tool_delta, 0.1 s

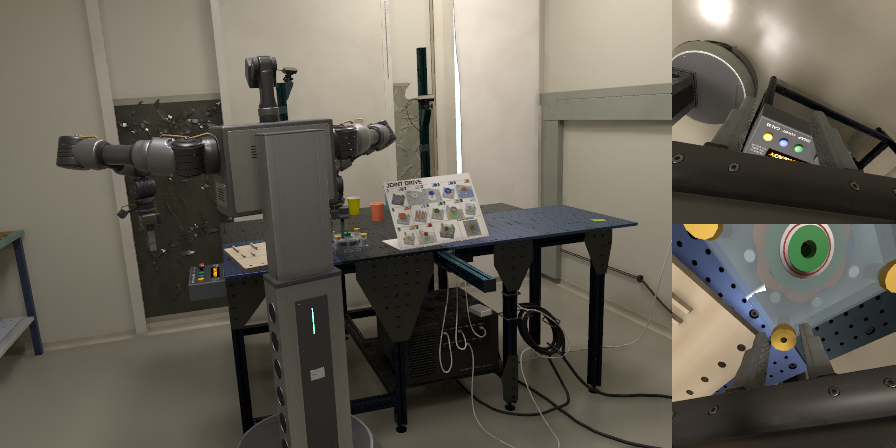R -29 497 2147, 0 100 0, 100 0 -8, 33. L -693 426 1882, 2 100 0, -44 1 90, 60. Base. Camera 574, -1 20 98, 100 7 0

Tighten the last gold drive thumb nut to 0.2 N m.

R500500500500500500480 L500500500 B500500500
